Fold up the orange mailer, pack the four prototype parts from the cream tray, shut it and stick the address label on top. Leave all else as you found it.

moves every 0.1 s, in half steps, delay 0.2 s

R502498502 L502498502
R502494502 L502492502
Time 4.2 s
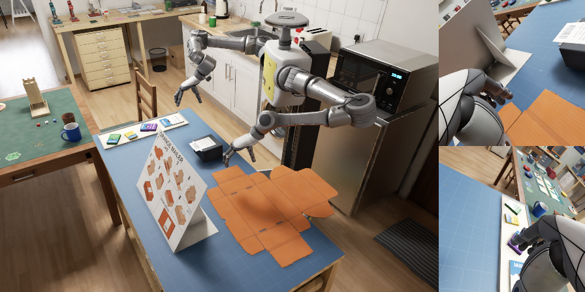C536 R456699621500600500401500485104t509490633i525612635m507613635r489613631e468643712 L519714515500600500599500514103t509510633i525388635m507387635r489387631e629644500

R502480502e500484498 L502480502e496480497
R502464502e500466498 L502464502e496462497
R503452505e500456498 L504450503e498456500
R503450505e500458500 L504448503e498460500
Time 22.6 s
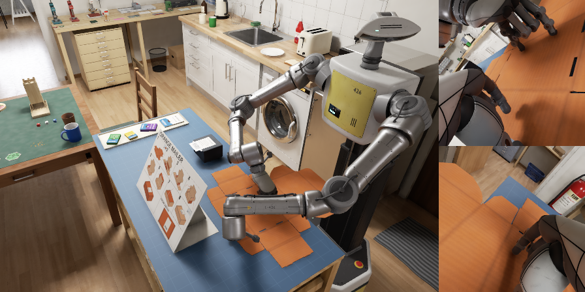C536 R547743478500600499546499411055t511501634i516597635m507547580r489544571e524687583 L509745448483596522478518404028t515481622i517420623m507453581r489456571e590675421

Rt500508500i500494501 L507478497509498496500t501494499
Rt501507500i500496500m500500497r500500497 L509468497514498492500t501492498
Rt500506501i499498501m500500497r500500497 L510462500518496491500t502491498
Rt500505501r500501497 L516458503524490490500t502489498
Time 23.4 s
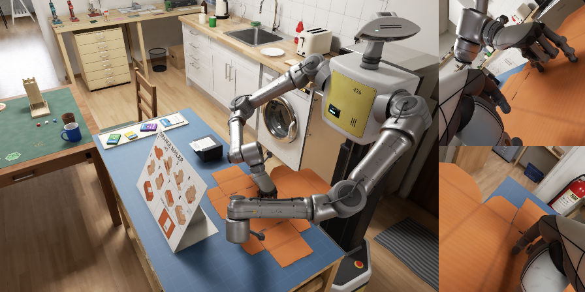C536 R547743478500600499546499411055t511501634i517597636m507547574r489544566e524687584 L514733450488591539486538408022t516475621i517420623m507453581r489456571e595674415

Rt501508500m500500498r500500499 L548486525507478493500
Rt501507500i500498500 L550500525507476493500
Rt501506500i500499500m500500499 L548512525507476495500
Rt500505501 L543520522507480495500e565520477
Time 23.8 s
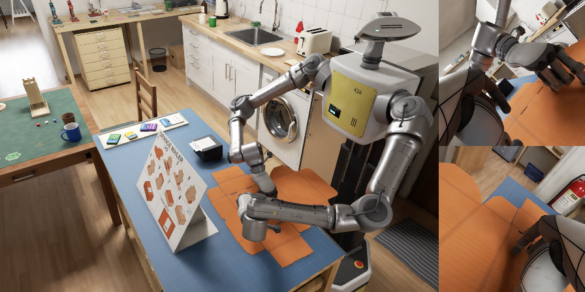C536 R547743478500600499546499411055t510501634i517597635m507547575r489544567e524687584 L522727454486588545503546411026t515478622i517420623m507453581r489456571e611679404

Rt500504501i499499501m500500502r500500501 L536524517507482497500e552516485
Ri499500501r500500502 L525522511505486497500
Rt500504501m500500502 L517518509505490497500
Rm500500502r500500502 L509512506502494498500
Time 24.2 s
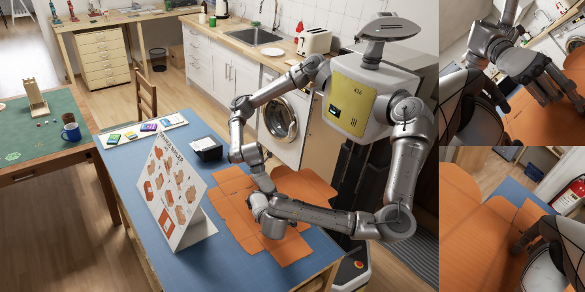C536 R547743478500600499546499411055t511501633i517597635m507547574r489544566e524687584 L532731459482587546518549415026t515479622i517420623m507453581r489456571e625683399

Rt500503500
hold
Rm500500501r500500501
hold
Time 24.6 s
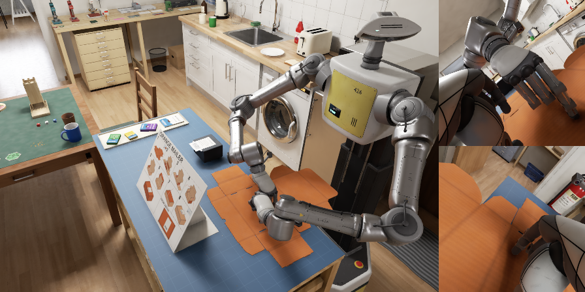C536 R547743478501600499546499411055t510501633i517597636m507547577r489544569e524687584 L534733460481587546523550416026t515479622i517420623m507453581r489456571e629685398

Rm500500501
hold
L496502497
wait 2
L498502500
hold
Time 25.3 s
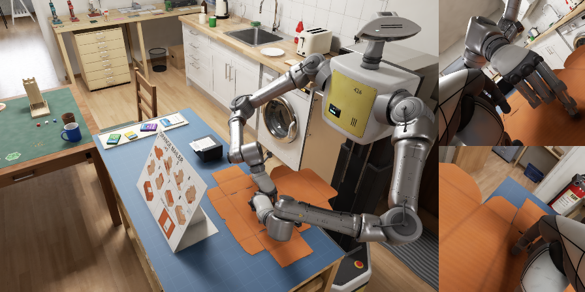C536 R547743478501600499546499411055t511501633i517597636m507547578r489544569e524687584 L534734460481587546523550416026t515479622i517420623m507453581r489456571e629685398

L498494498
L491464494498502502500
L481440491495506503500
L466456484489516504500
L449484477483522505500
L440500473481524507500e416470527
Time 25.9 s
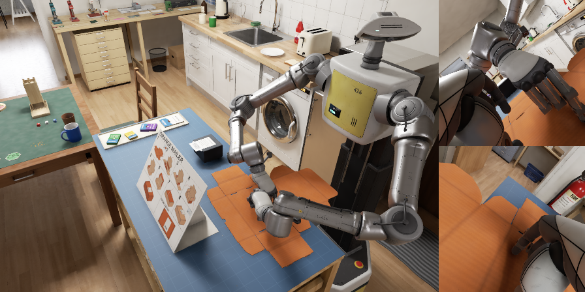C536 R547743478501600499546499411055t511501633i517597636m507547578r489544569e524687584 L532727459480587545521549415026t515479622i517420623m507453581r489456571e627682397

L440504473481524507500e415466531
L442506471481524507500
L444506472481524507500
L444510472479524506500
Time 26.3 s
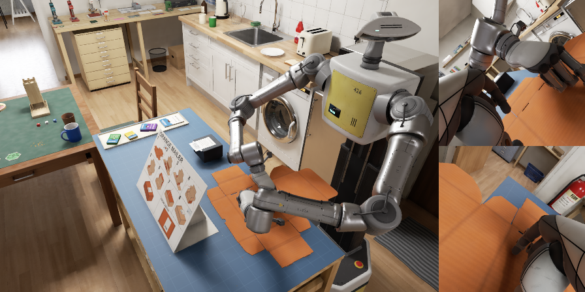C536 R547743478501600499546499411055t511501633i517597636m507547578r489544569e524687584 L520725453483592536503537407026t515479622i517420623m507453581r489456571e610675402

L448520474479524506500
L464546483485518505500
L485568493489510504500
L496550497
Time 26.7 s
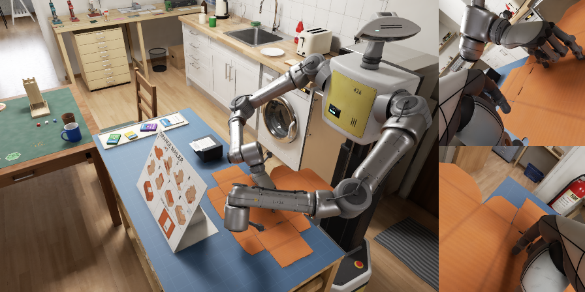C536 R547743478501600499546499411055t511501633i517597636m507547578r489544569e524687584 L508728447484595527483524404026t515479622i517420623m507453581r489456571e592669414

L500520498
hold
hold
hold
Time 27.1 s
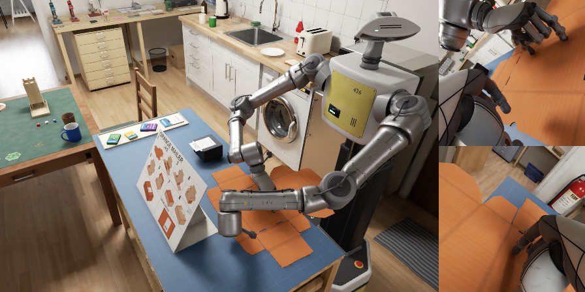C536 R547743479501600499546499411055t511501633i517597636m507547578r489544569e524687584 L506737446484596523478520404026t515479622i517420623m507453581r489456571e587670421

hold
L502512498
L504524499
L506530501
